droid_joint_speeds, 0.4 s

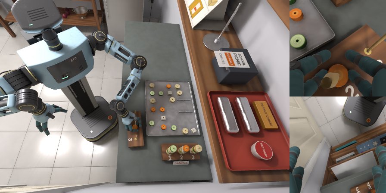R joints 143 70 -117 139 -61 93 133, 302 -220 273, 0 0 -100, -39 92 0, 112, tips 19 -66 131, 19 66 131, -19 66 131, -19 -66 131. L joints 67 31 -88 101 -151 83 1, 563 118 68, 62 17 -77, 27 -96 0, 21, tips 19 19 130, 19 -18 130, -19 -23 131, -19 24 131. Torso joints 737. Base. Camera 765 -105 1027, -31 38 -87, 68 73 8

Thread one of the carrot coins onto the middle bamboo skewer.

[0.00, 0.00, 0.00, 0.00, 0.00, 0.00, 0.00, 0.00, 0.000, 0.000, 0.000, 0.000, 0.000, 0.000, 0.000, 0.000, 0.000, 0.000, 0.000, 0.000, 0.00, 0.00, 0.00, 0.00, 0.00, 0.00, 0.00, 0.82, 0.000, 0.000, 0.000, 0.000, 0.000, 0.000, 0.000, 0.000, 0.000, 0.000, 0.000, 0.000, 0.000, 0.000, 0.000, 0.000]
